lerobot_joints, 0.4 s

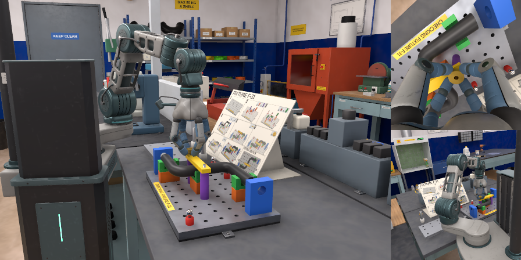R joints 44 97 23 89 0 68 -77, -142 -377 132, 0 0 -100, 44 -90 0, 23, tips 0 -21 156, 22 0 157, 0 21 157, -20 0 157. Torso joints 580. Base. Camera -1079 -319 401, 97 -7 -22, -8 -100 -1
{"j1.pos": 43.9, "j2.pos": 97.0, "j3.pos": 23.2, "j4.pos": 88.9, "j5.pos": 0.0, "j6.pos": 68.0, "j7.pos": -76.7, "grip.pos": 14, "thumb_x.pos": 0.0, "thumb_y.pos": -20.7, "thumb_z.pos": 156.2, "index_x.pos": 21.9, "index_y.pos": 0.0, "index_z.pos": 157.0, "middle_x.pos": 0.0, "middle_y.pos": 21.0, "middle_z.pos": 156.8, "ring_x.pos": -19.6, "ring_y.pos": 0.0, "ring_z.pos": 156.9, "t1.pos": 580.1, "forward.pos": 0.0, "left.pos": 0.0, "turn_left.pos": 0.0}

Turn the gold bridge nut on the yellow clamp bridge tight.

{"j1.pos": 45.1, "j2.pos": 95.7, "j3.pos": 22.2, "j4.pos": 90.3, "j5.pos": -0.2, "j6.pos": 67.6, "j7.pos": -24.2, "grip.pos": 5, "thumb_x.pos": 0.0, "thumb_y.pos": -10.0, "thumb_z.pos": 150.8, "index_x.pos": 2.0, "index_y.pos": 0.0, "index_z.pos": 146.5, "middle_x.pos": 0.0, "middle_y.pos": 2.3, "middle_z.pos": 147.9, "ring_x.pos": -0.6, "ring_y.pos": 0.0, "ring_z.pos": 146.5, "t1.pos": 580.2, "forward.pos": 0.2, "left.pos": 0.0, "turn_left.pos": 0.0}
